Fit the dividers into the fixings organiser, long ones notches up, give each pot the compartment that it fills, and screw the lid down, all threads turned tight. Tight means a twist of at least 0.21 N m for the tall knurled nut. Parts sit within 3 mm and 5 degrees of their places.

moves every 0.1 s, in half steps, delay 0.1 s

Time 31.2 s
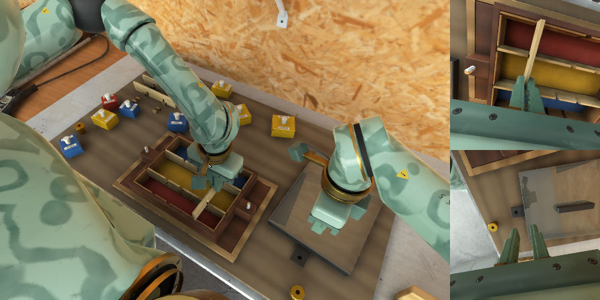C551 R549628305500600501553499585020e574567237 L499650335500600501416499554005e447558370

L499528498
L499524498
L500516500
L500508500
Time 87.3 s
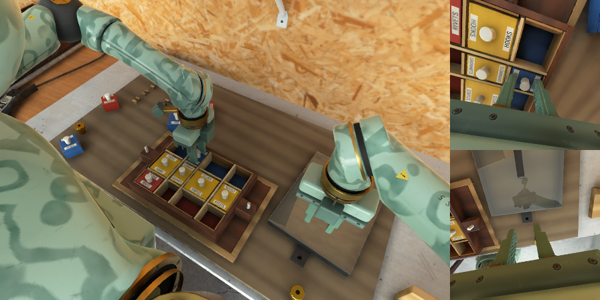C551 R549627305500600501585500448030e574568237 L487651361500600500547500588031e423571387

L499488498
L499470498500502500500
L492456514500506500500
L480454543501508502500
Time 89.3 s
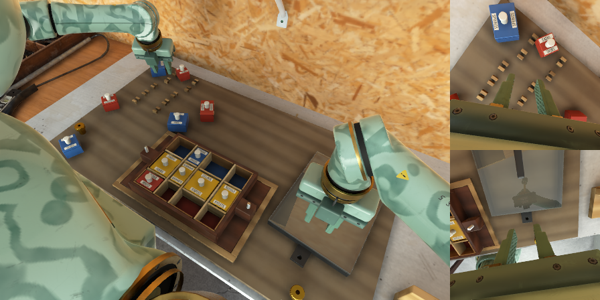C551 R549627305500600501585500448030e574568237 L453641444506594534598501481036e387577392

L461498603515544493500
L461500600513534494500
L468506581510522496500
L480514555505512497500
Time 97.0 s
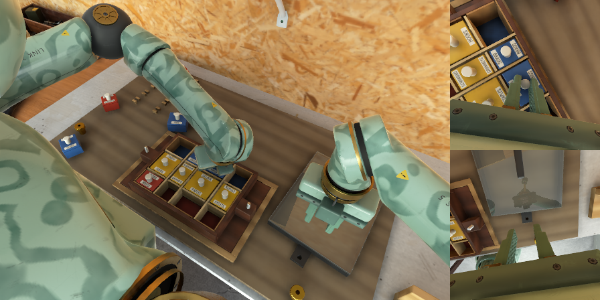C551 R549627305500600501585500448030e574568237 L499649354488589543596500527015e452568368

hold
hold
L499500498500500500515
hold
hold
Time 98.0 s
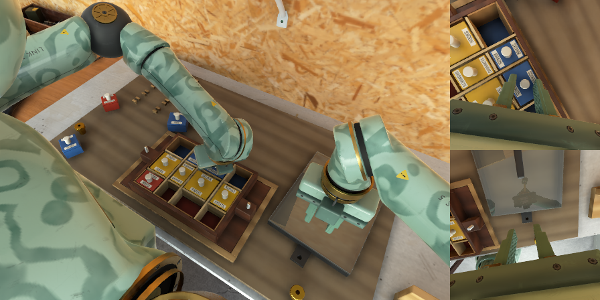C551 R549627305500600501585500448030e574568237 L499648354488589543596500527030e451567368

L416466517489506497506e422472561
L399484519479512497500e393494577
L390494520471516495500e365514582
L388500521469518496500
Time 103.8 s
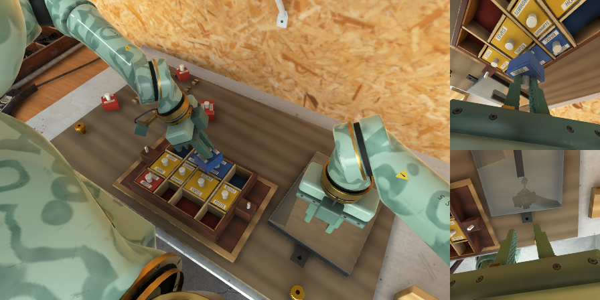C551 R549627305500600501585500448030e574568237 L498632348543590500500500600015e417563389

L569524482502480499500
L539528490
L515520498501498497500
hold
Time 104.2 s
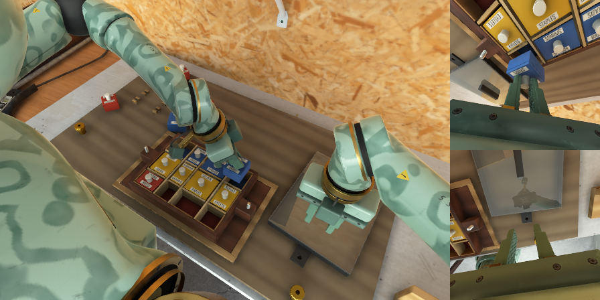C551 R549627305500600501585500448030e574568237 L513637344542590508483499599015e434565382

hold
hold
L499504498
L499510498499500498500
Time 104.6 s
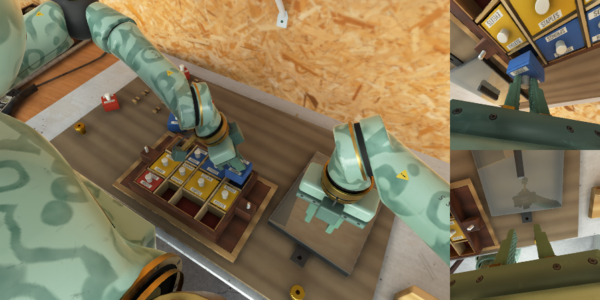C551 R549627305500600501585500448030e574568237 L514638345543590508483499598015e434566382

L499520498
L499526498
L499534498
L500538500
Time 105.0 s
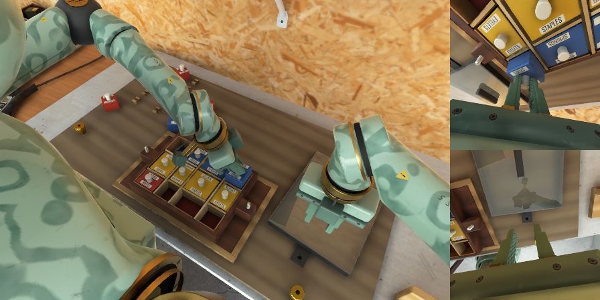C551 R549627305500600501585500448030e574568237 L514643344544590508483500598015e434569382

L500534500
L500524500
L497514499
L497508499500498500500
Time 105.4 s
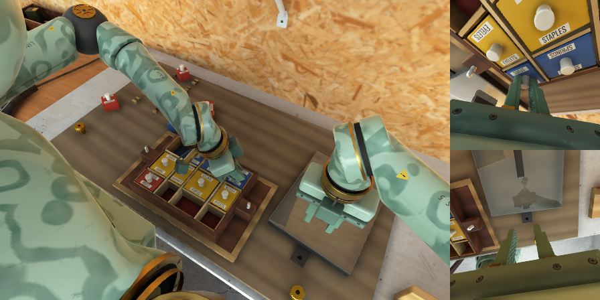C551 R549627305500600501585500448030e574568237 L514649344544590508483500598015e435574382

hold
hold
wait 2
L500500500500500500515
hold
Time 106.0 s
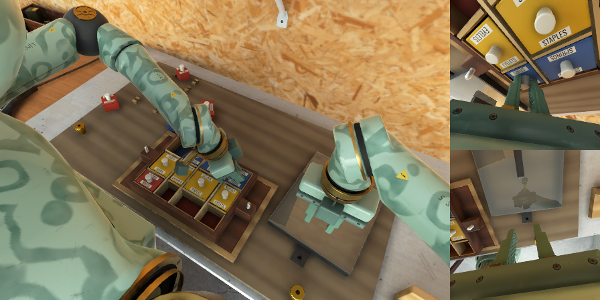C551 R549627305500600501585500448030e574568237 L514650344544590508482500598015e435575381

hold
hold
R493500504500500500506 L499490498
R483500518 L499474498
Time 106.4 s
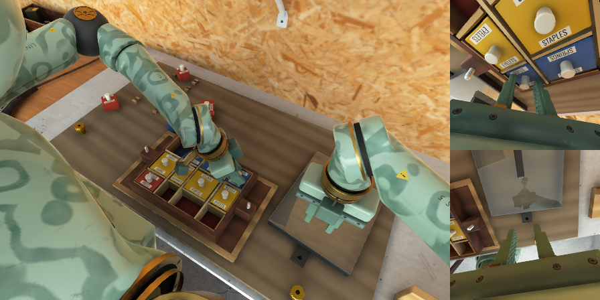C551 R548627305500600501585500448031e574568237 L514650344544590508482500598030e435575381

R465502538502496499500 L485460510
R448506561503490498500 L459456528499502503500
R435506576505482497500 L435464548499502506506
R428508585508476497500 L420480560498504508500
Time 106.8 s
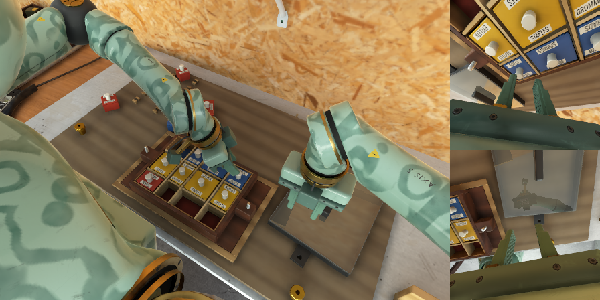C551 R541628314501600502588500452036e575567248 L509642348543590508483500598032e431570384

R425508587510470496500 L410494564499506510500
R425508587510468496500e475494610 L407500566499508513500e403482526
R425508587511468498500 L407500566497508514500
R425508587511468498500 L408500567497508514500
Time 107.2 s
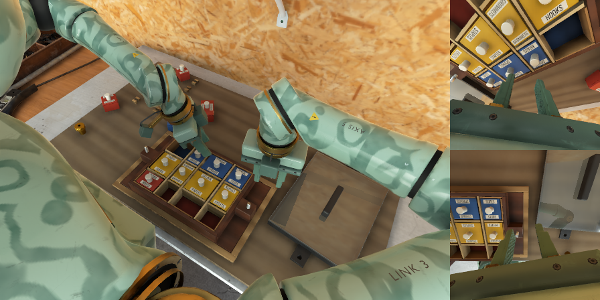C551 R523630334502600509597500474036e570566277 L488641363535593504487500599036e407565391

R425510587512466500500 L407502566500508514500
R424508590512466500500 L406502569500508514500
R425510587512468500500 L407500566500508514500
R425510587512468500500 L407500566498508515500
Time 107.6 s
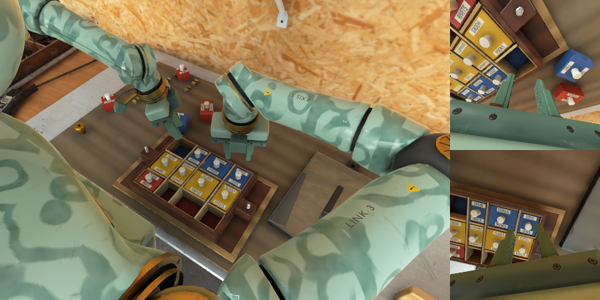C551 R510632350500599515600500494036e563568291 L472641376528596502492500600036e392565392

R426510589512466500500 L408500567500508514500
R426510589513466501500 L408500567500506514500
R426510589511468503500 L406500569501506516500
R426512589511468503500 L408500567501508516500
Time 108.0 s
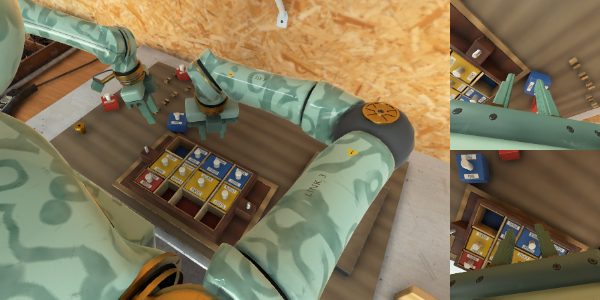C551 R494635368496598521598500518036e551571307 L453641390518598500497500600036e375565389

R425514587511466503500 L408500567501508516500e448498481
R427514586512468504500 L408500567500508514500e452498480
R428514585510472505500 L408500567501508513500e454502479
R433516582509478504500 L408500567501508513500
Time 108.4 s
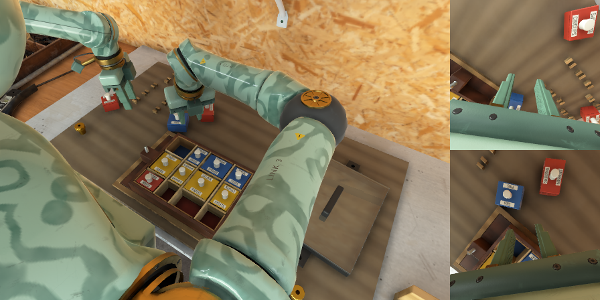C551 R477638389487596526591501541036e531577320 L431641406507600500504500600036e360566384

R444520568506486501500 L409502566501506513500
R463520547504492500500 L415506563502504511500
R481514526 L430512551
R495506510 L453516534502500503500
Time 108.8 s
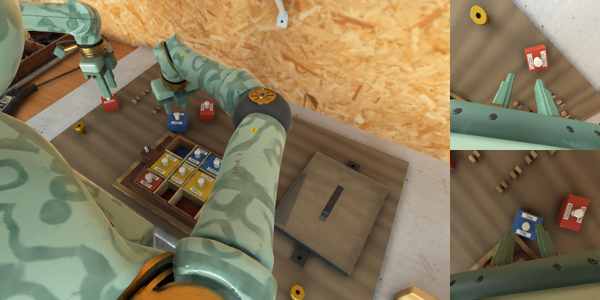C551 R468642399485595527588500548036e519580325 L415642417500600500507500600036e355568381

L474516519
L491508508501500502500
hold
hold
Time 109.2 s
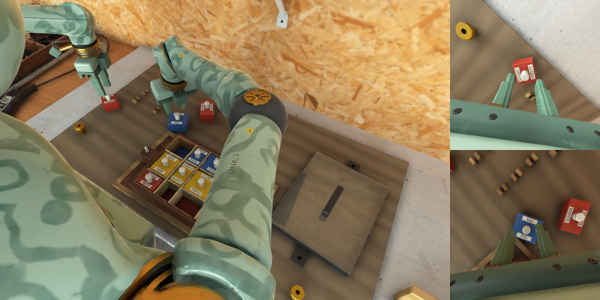C551 R468642399485595528588500548036e517581325 L411645421499600500508500600036e353569380

hold
R500500500
hold
L502498496
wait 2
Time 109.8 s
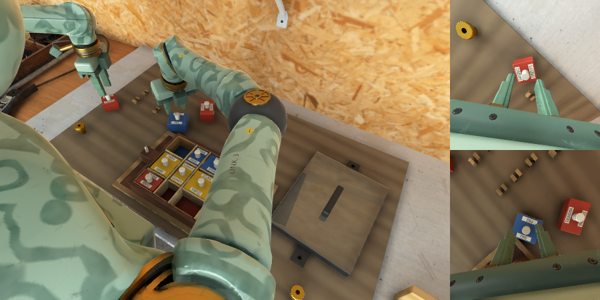C551 R468643400485595528588500548036e517581325 L411645421499600500507500600036e354569380

hold
R499514498 L500500500
R499528498
R500536500
R500532500
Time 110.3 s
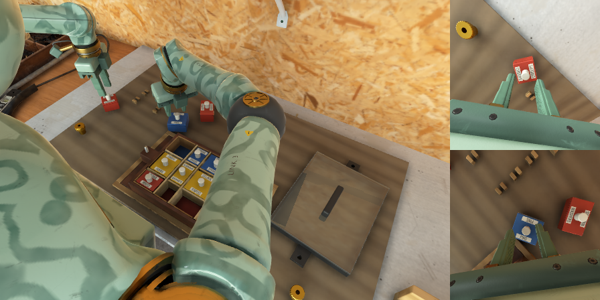C551 R468646400485595528588500548036e516584325 L411645421499600500507500600036e354569381

R499520498
R501510497500500500473
hold
hold
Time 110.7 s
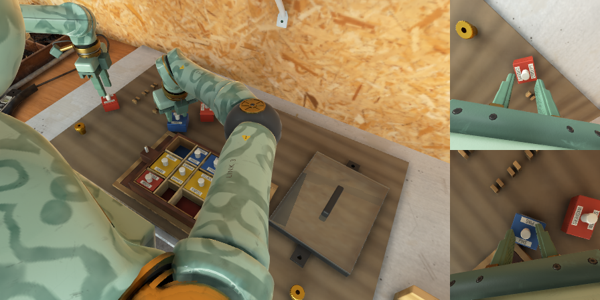C551 R468650400485595528588500548028e515586325 L411645421499600500507500600036e354569381

hold
R500496500
R500484500500500500494
R499466498
R500440493
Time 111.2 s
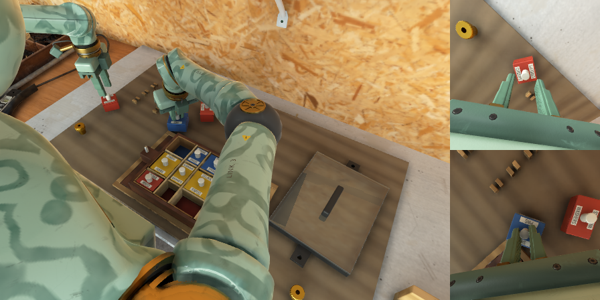C551 R468650400485595528588500548015e516585325 L411645421499600500507500600036e354569381

R503422486500502500500
R509422461500514500500
R513438435500528500500
R517462414498540501500
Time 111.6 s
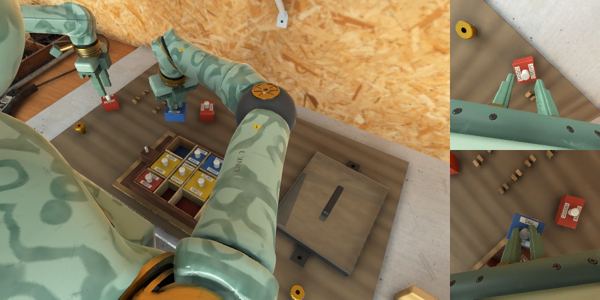C551 R469636396486595529590500544015e521576324 L411645421499600500507500600036e354569381

R519484403498548501500
R520506405498550501500
R517518414500544500500
R512526440497530499500
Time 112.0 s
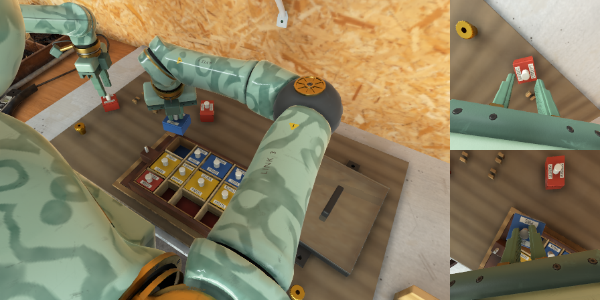C551 R472631378495595532599501515015e534570319 L411645421499600500507500600036e354569381

R505528466497516499500
R500520486
hold
hold
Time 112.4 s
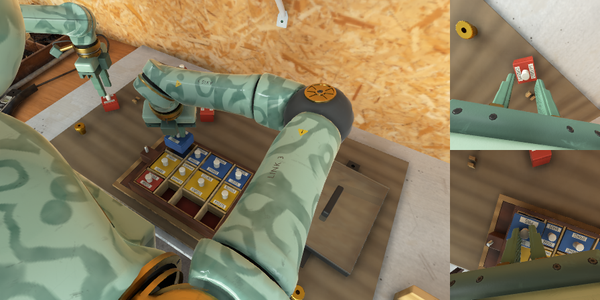C551 R474637369499595531600501500015e536572318 L411645421499600500507500600036e354569381

R500504500
R500510500
R502518499
R502526499
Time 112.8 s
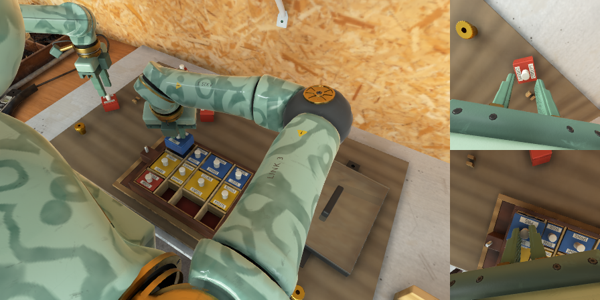C551 R474638369499595531600501500015e536573318 L411645421499600500507500600036e354569381

R502534499
R499536498
R499532498503498501500
R499526498
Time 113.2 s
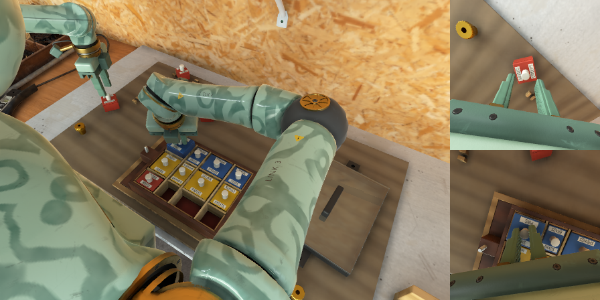C551 R474644369499595531600501500015e536577318 L411645421499600500507500600036e354569381

R501516497500500500500
R499506498
hold
hold
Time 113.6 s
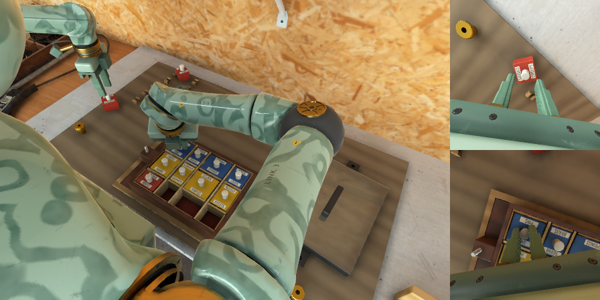C551 R474649369499595531600501501015e536580318 L411645421499600500507500600036e354569381

hold
R500500500500500500515 L499514498
R500496500 L499528498
R499482498 L498534501
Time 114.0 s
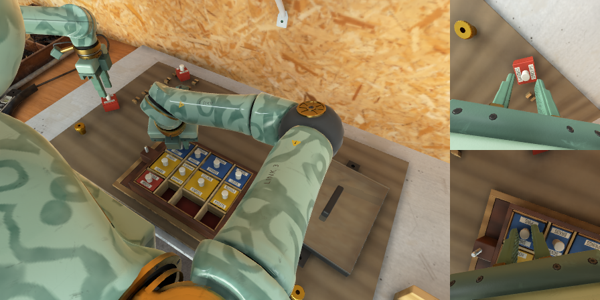C551 R474649369499595531600501501030e536580318 L411647421499600500508500600036e354570381

R502462496 L500532500
R510438489 L499522498
R521420480497500499500 L499510498500500500473
R542424462493500500500
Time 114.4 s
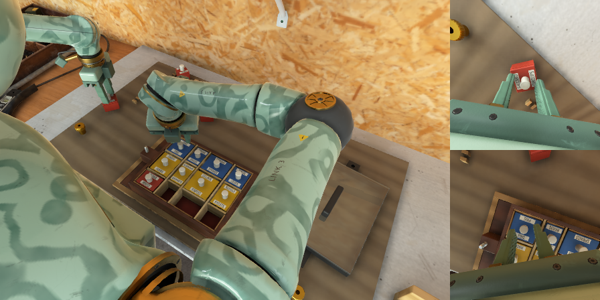C551 R475639368499595531600501501030e537575317 L411653421499600500508500600036e355572381

R563438446491500501500
R578460432488500500500
R584476426488500500500
R585490425487500499500 L500498500502500499494
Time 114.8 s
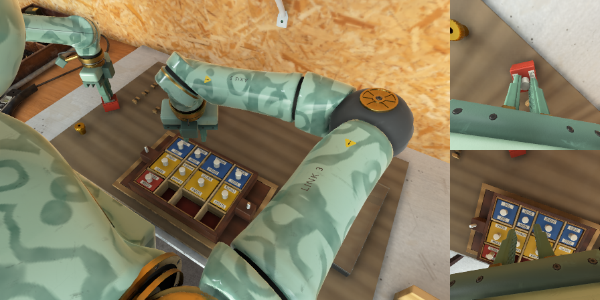C551 R488628357499597526600501501030e549566308 L411653421499600500508500600015e355572382

R587496424487500499500 L500496500
R587500424487500499500 L499480498
R586500422486500500500 L501460497
R588500421486500500500 L509434487e495474496
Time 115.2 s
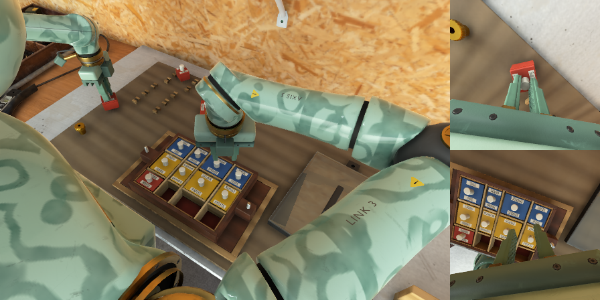C551 R506627342499598518600501501030e563564292 L411650421500600501507499600015e354572381

R588500421487500499500 L518418477498502501500e498468497
R588502421487500499500 L538424452498504501500e504470500
R587502424487502499500 L555446430498508501500e512472504
R586502422487502501500 L567468415500516500500
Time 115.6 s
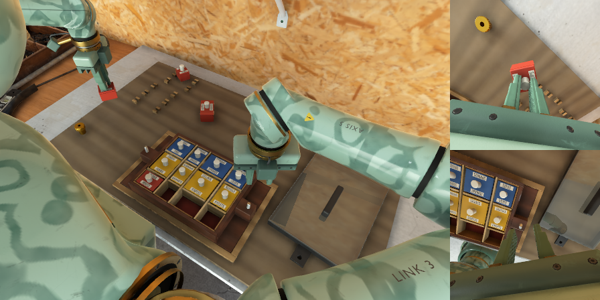C551 R524627326500599510600500501030e572563271 L416636414499600501509500600015e353566380

R587502424488500500500 L572484412500522500500
R584500426490500499500 L574494411500524500500
R577500430492500498500 L574498411498526501500
R559502444 L573500409497528499500
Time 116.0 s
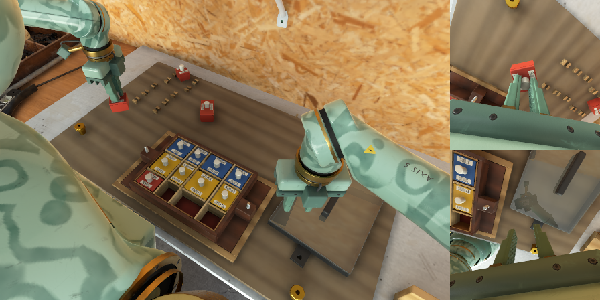C551 R541627311499600503600501500030e575564248 L431633396499600501524499597015e360562383

R540502463 L573500409499528498500
R522500482497500499500 L574500411499528498500
L574498411499528498500e594478519
L574498411499528498500
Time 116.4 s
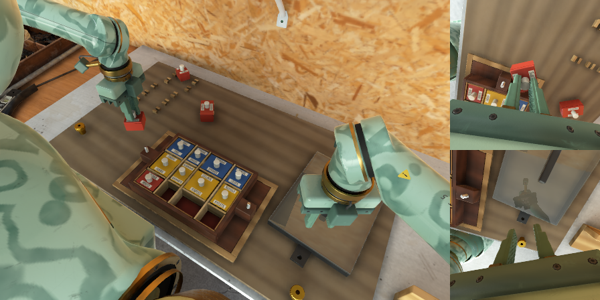C551 R549627305499600502600501501030e574566237 L446633378499600501543500590015e375559388

L574498411500528500500
L574500411500528500500
L574498411499528498500
L574498411499528498500
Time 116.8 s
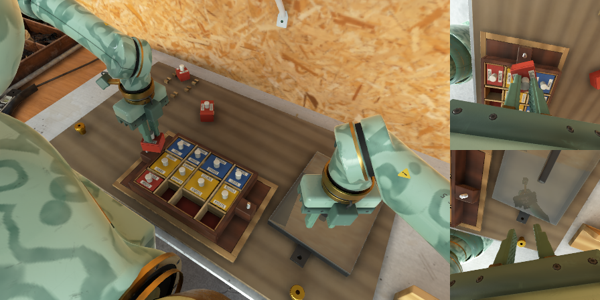C551 R549627305500600501600500501030e574566237 L462633360499600501560499580015e397555390

L574498411497528499500
L574500411497526499500
L576498410499526498500
L576498410501528497500
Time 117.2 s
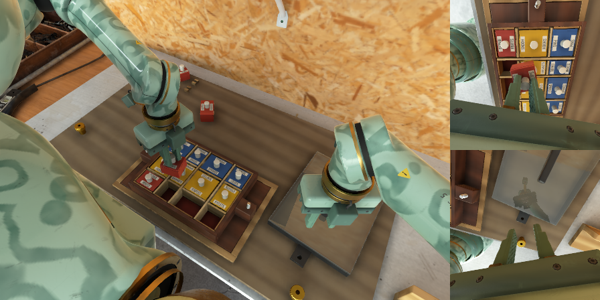C551 R549627305500600501600500501030e574566237 L477633341499600501574500567015e420554386

L576500410499526498500
L572508415499520498500
L565516424499514498500
L547524447499508498500
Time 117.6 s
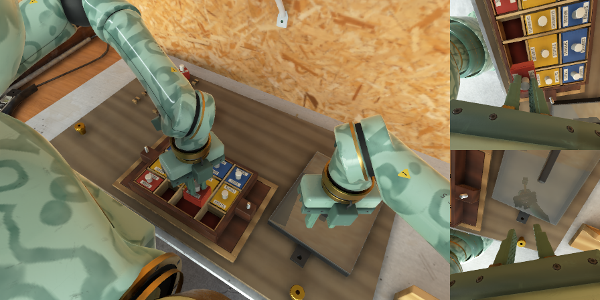C551 R549627305500600501600500501030e574566237 L493635322499600501585500553015e445557372

L527528469499504498500
L511518488
L504506495
hold
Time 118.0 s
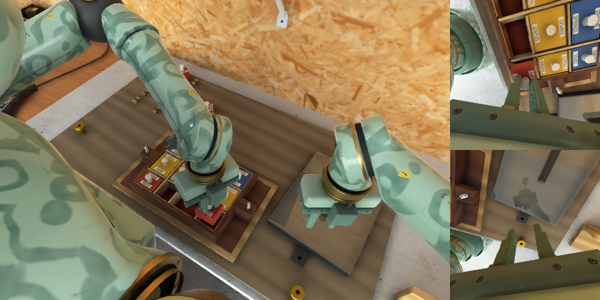C551 R549627305500600501600500501030e574566237 L497639318500600501586500551015e450560369

hold
L498504501
L498510501
L500520500499500498500
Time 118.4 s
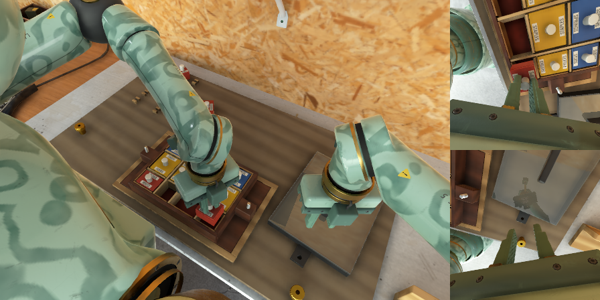C551 R549627305500600501600500501030e574566237 L497639318500600500586500552015e450561369

L500526500
L500534500
L499538498
L499534498
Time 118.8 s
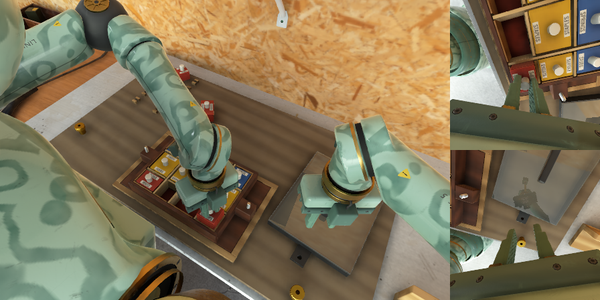C551 R549627305500600501600500501030e574566237 L497646318501600500586499551015e450565369

L498526501
L498516501
L499506498
L499500498
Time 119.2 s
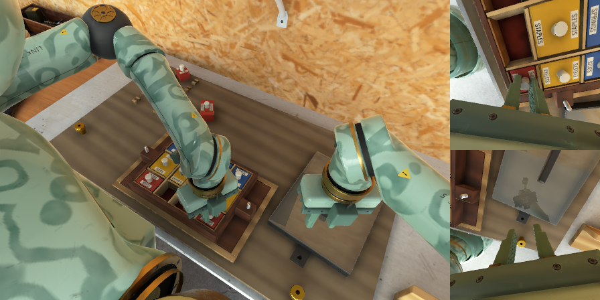C551 R549627305500600501600500501030e574566237 L497651318501600500586499551015e451569369

hold
hold
hold
L500500500500498500516
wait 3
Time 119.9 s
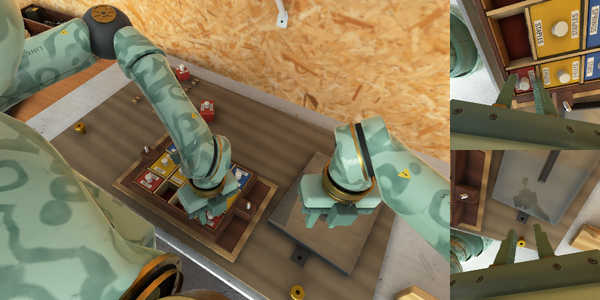C551 R549627305500600501600500501030e574566237 L497651318501600500585499552031e451569369

L499496498
L499480498500502500500
R498500501500500500506 L498464504
R491500513 L492456533500504500500
R481502531502498499500 L484458569501506502505
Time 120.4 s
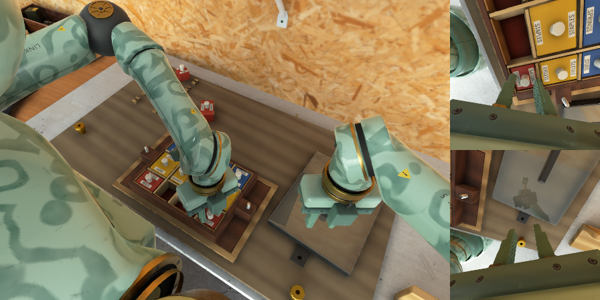C551 R549627305500600501600500501031e574566237 L497647318501600500586499551031e450566369

R468504558504494500500 L478472597504512502500
R457506579507490500500 L475488608507518503500
R451506592513484501500 L474496613507524503500
R446508598517480501500e494496591 L475498615507526503500
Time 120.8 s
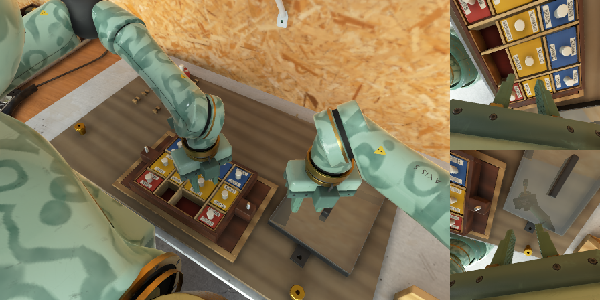C551 R543628315500600503600500504036e575565250 L493641336500600502590499544036e439563378

R443508602518478503500e488498590 L474500616509528504500
R443508602519476504500 L474500616509528504500
R443508602521474503500 L475500615511528503500
R444510599521474503500 L475500615510528501500
